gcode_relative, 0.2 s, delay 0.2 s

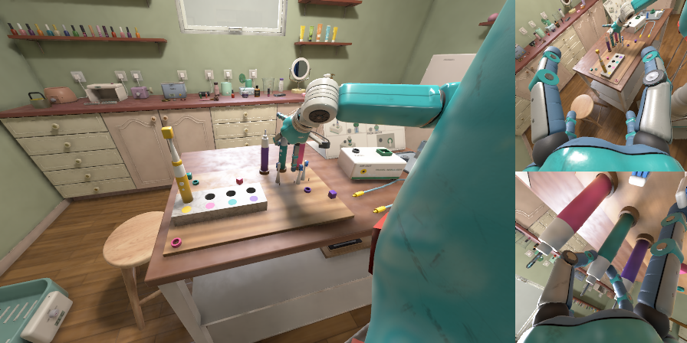R 412 -521 122, 59 -37 -72, 52 85 -1, 20, tips 0 -16 123, 96 0 109, 0 17 123, -96 0 109. L 398 173 420, 14 -91 -40, -86 -31 40, 126, tips 0 73 123, 73 0 123, 0 -73 123, -73 0 123. Base. Head -49 33. Camera 134 -67 350, 55 -63 -55, -75 -66 0

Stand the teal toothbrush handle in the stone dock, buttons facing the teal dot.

T1 G91 G1 X-0.2 Y-0.6 Z4.6 A0.0 B0.0 C0.0 S3.2
T1 M100 (index) -1.2 0.0 1.9
T1 M100 (ring) 1.2 0.0 1.9
